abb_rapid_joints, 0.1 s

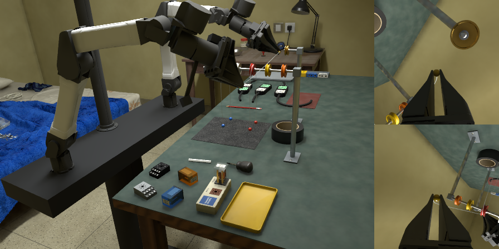R joints 18 26 59 36 67 -33, 580 -81 322, 62 62 -47, -78 55 -30, 11. L joints -6 -1 100 17 84 -49, 532 368 312, 90 0 -43, 32 69 66, 10. Camera 919 -815 576, -52 75 -40, 84 54 -8
T_ROB_R: MoveAbsJ [18.2,26.1,59.2,35.6,66.5,-33.4], vmax, fine, tool0;
T_ROB_R: g_MoveTo 10.6;
T_ROB_L: MoveAbsJ [-6.2,-1.0,100.0,16.9,84.5,-49.4], vmax, fine, tool0;
T_ROB_L: g_MoveTo 10.5;

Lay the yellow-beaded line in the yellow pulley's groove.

T_ROB_R: MoveAbsJ [18.2,25.4,62.3,33.2,66.5,-33.4], vmax, fine, tool0;
T_ROB_R: g_MoveTo 8.1;
T_ROB_L: MoveAbsJ [-6.2,-1.4,102.1,15.1,84.5,-49.4], vmax, fine, tool0;
T_ROB_L: g_MoveTo 7.0;
